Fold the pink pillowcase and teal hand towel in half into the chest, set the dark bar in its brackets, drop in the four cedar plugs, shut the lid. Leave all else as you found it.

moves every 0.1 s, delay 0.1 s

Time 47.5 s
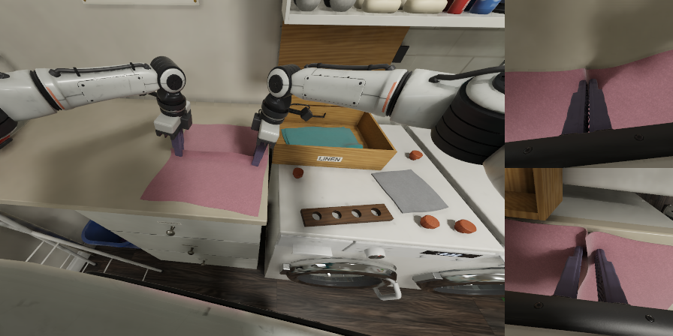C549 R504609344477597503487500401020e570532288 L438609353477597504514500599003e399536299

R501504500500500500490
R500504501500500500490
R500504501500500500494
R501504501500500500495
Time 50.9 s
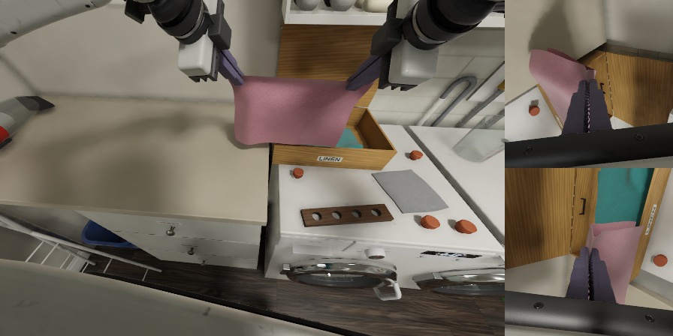C549 R563549349503572570491570429003e612499250 L496548357535570563511430571003e400519296

R549493504508501497500e524516475 L548492504508503495500
R549493504507501498500e522516475 L547493504508503494500
R548493505507501498500 L547492503508503494500
R547493505508501497500 L546492503508503495500
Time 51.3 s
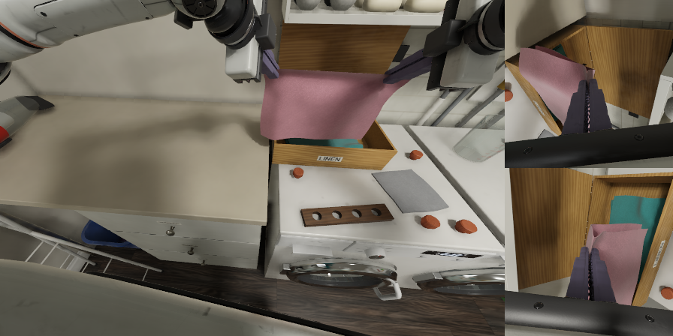C549 R585545351505563577493578437003e623506239 L518545358543559568508422563003e414518303

R544494504507501497500 L542493503507503496500
R537494503506501498500 L536494503506503496500
R526496502505501499500 L525496503504502496500
R516497501503501499500 L515497502503501498500
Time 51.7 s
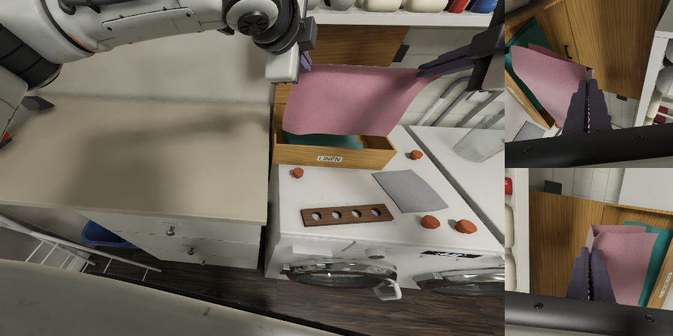C549 R602543353508555583495584445003e630513230 L536542359550550571506417555003e427518307

R507498501 L506498501502500499500
hold
R500500500
hold
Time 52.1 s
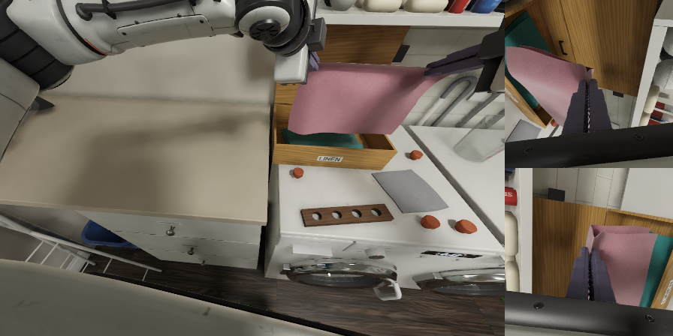C549 R605542353509553584495585447003e631515229 L538541359551548572505415553003e430519307

hold
hold
L499500501
hold
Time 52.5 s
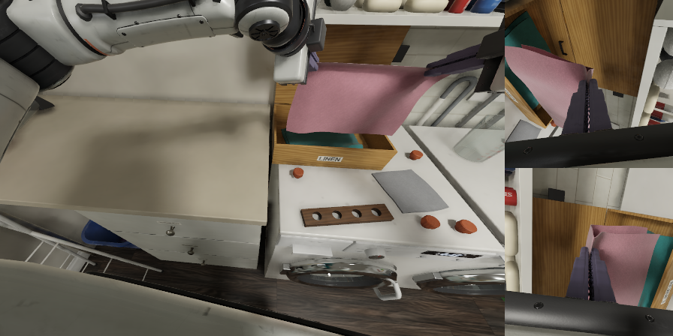C549 R605542353509553584495585447003e631515229 L538541359551548572505415553003e430519307

hold
L499500500
hold
hold
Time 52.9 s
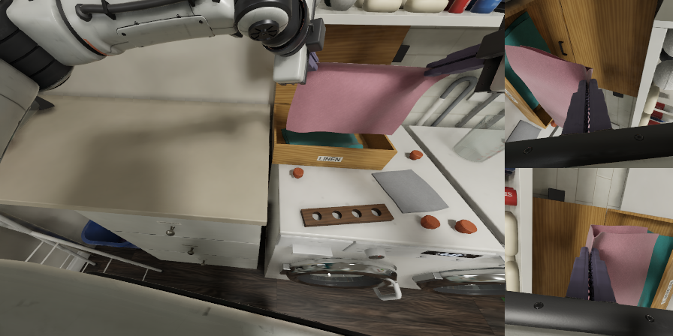C549 R605542353509553584495585447003e631515229 L538541359551548572505415553003e430519307

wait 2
R501502505501500500500e499498502 L500502505501500500500
R501505512e498497505 L501505512
R502509522503500500500e496499513 L502509521502500500500
R503513530504500499500e494501520 L502512530504500499500
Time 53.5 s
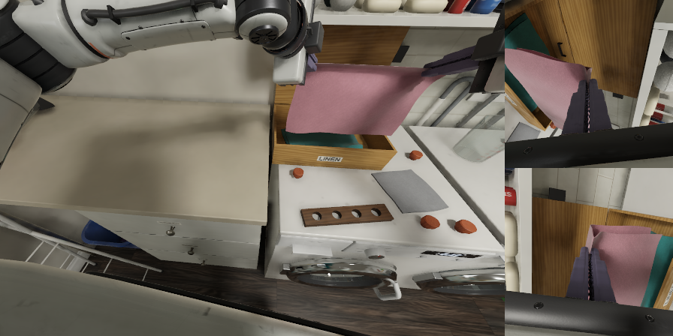C549 R605543356508552585495585448003e630515230 L538542362550547572505415552003e430520308

R503516538505500499500e492502526 L503515538505500499500e505513503
R503518543506500500500e489505531 L503517543506500500500e508514504
R504519545506500500500 L504518545506500500500e510517504
R505519545506500500500 L504519545506500499500e512519504
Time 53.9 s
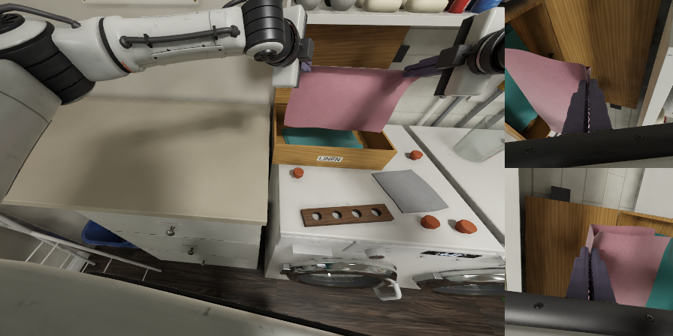C549 R607550371508546588496589454003e627515241 L540549378551542575504412547003e433526309

R504518545506500499500 L504518544506500499500e516520504
R504518545506500499500 L503518544506500499500e518518503
R504518543506500500500 L503517542506500499500
R504518539506500500500 L503518538506500499500
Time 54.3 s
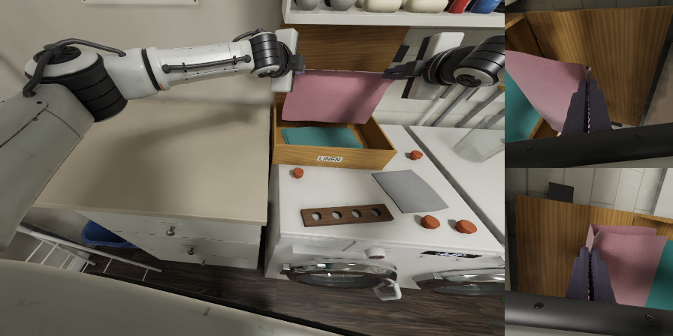C549 R609558391508539592497592461003e619521257 L541557397551535578504408539003e440534311

R503518530 L503518530
R502517520 L502517521502500500500
R502516510500501500500 L501516509500500500500
R501518501497500500500 L500517500497500500500
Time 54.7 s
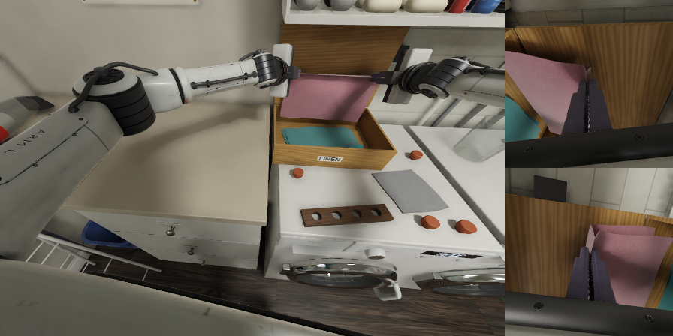C549 R610566405508535593497594465003e611529268 L543565411551531580503406534003e449540311

R500520493493500500500 L499520492493500500500
R499522486490501501500e502495496 L499523485489500501500
R499526479486501501500e504495496 L497526479486500502500
R499528474483500501500 L498527475484500502500
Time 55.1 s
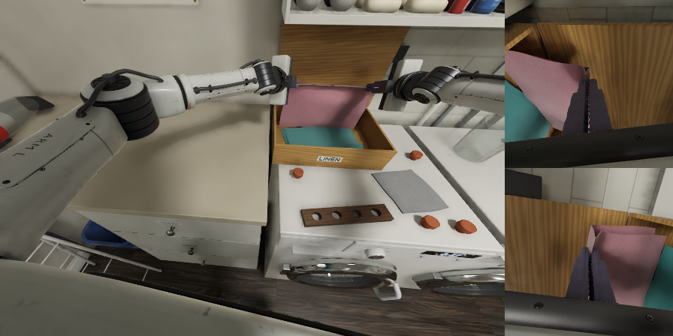C549 R609575402508543590496590457003e610529269 L542574408551539577504410544003e449542311

R498528472482500501500 L497528473482500501500
R498530471481500502500 L497529471481500501500
R498529471481500502500 L497529471481500502500e497498501
R498529470481500502500 L498528471482500502500
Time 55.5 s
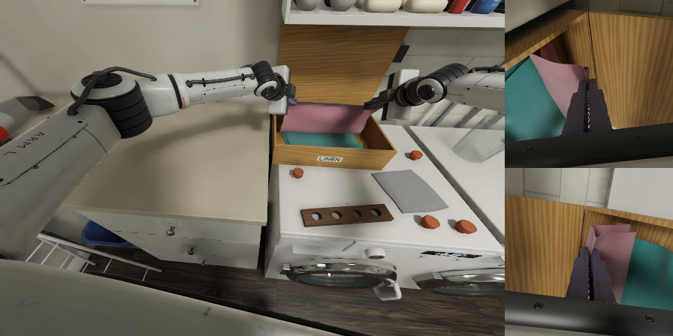C549 R608590389506568573494573432003e612527267 L541589395550561561506427568003e446541311

R498528470481500501500 L498527471482500502500
R498527470481500501500 L497528470481500502500
R497527471481500502500e493504506 L497526471481500502500
R498526471482500502500e491503509 L497526471482500502500
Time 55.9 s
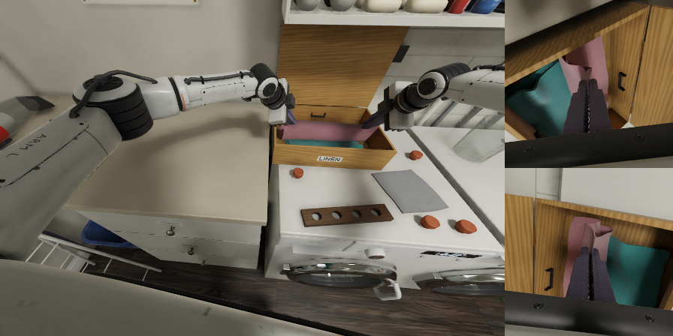C549 R607600377505584554493554416003e611529268 L540599383548575545507446584003e446543311

R498523474484500501500 L498523474484500502500
R498519478486500500500 L498519478486500501500
R499514484489500500500 L498514485490500501500
R500509490493500501500 L499508490494501501500
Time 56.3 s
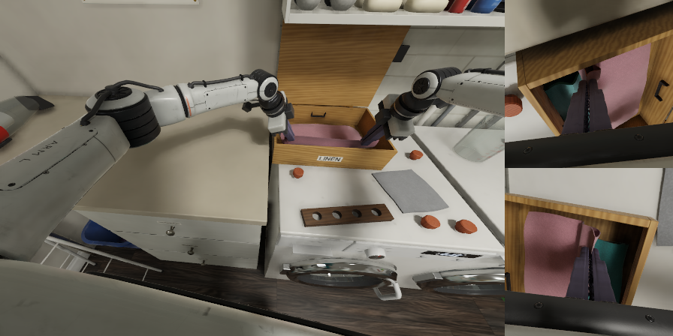C549 R606610366503595532492532406003e608531271 L539609372546585525508468594003e448547311

R500504495 L500504495497500500500
L500501499499500500500
hold
hold
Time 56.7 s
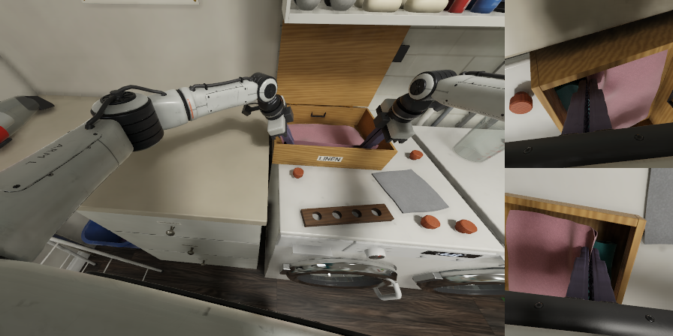C549 R606613363502596526492526404003e607532272 L539611369546587520509474596003e448548310

hold
R500500501500500500521 L500499500500500500521
R500499501
R500499500 L499499500
R500498500 L500498500
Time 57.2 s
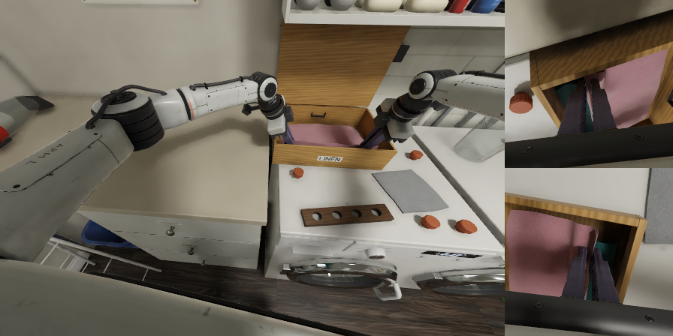C549 R606612363502596526492526404020e607532272 L539611369546587519509474596020e449548310

R500495500 L500495500
R500491500 L500490500
R500483500 L500482500
R499476499 L499475499500499500500e499484502
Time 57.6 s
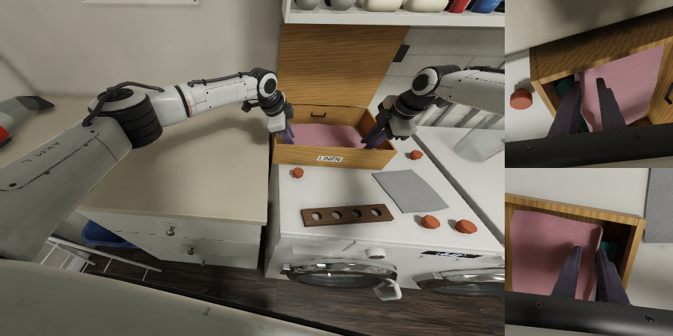C549 R606609363502597526492526404024e607531272 L539608369546587520509474596024e448547311

R497470495499499501500 L493470499500497500500e491480502
R494470489498498503500 L485468500500494500500
R489475479497498506500 L473469499500491500500
R483482469495497509500e517487481 L464470498500488501500
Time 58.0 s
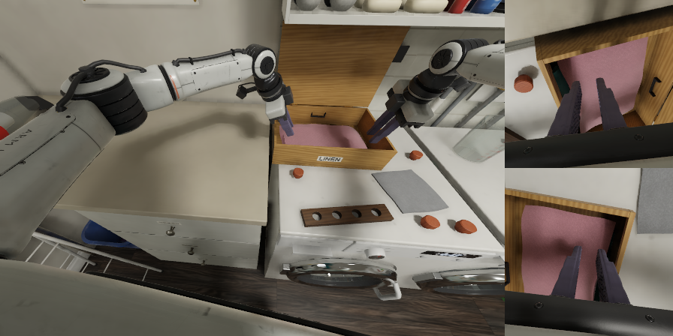C549 R604597360498597525493524403024e608526269 L534595369545587523502474596024e444539311

R478491460494496510500e521491475 L456474497500485501500
R474499454494495511517e524497472 L452477497500484500500
R473506452494495511500e524503471 L449478497499483500500
R473511452494495511533e522507473 L449477497499483501500
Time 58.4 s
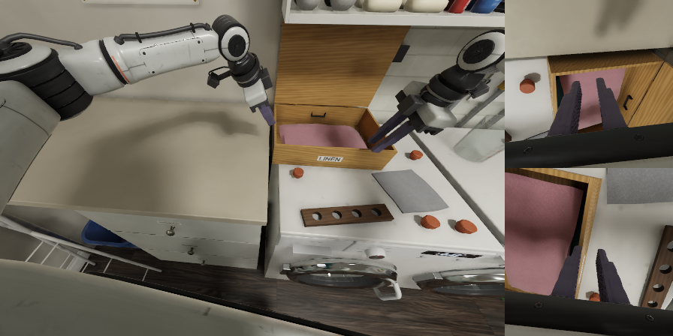C549 R594594342482597517496516401025e618521259 L514583368538586533480473594024e426531309

R474516452494496512500e520511475 L450478497500484501500
R474520453494496512516e517513477 L450478497500484501500
R474523454493495512500e515515477 L449478497500483501500
R475523455493495511508e513516479 L449477497500483501500
